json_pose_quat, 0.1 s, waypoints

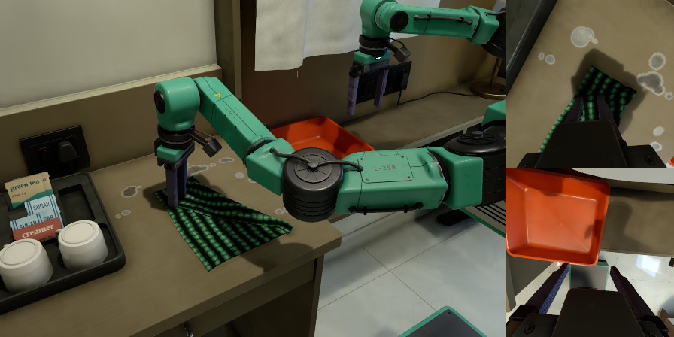R 475 27 180, 0 0 -100, 0 -100 0, 80. L 484 535 95, 8 6 -99, 61 -79 0, 27. Camera -213 770 644, 71 -43 -56, -52 -85 0
{"right": {"position": [0.475, 0.027, 0.180], "rotation": [0.001, 1.000, 0.000, -0.001], "gripper": 0.080}, "left": {"position": [0.484, 0.535, 0.095], "rotation": [0.017, -0.945, -0.323, -0.049], "gripper": 0.027}}

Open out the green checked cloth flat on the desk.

{"right": {"position": [0.475, 0.026, 0.181], "rotation": [0.000, 1.000, 0.000, -0.001]}, "left": {"position": [0.484, 0.535, 0.092], "gripper": 0.017}}
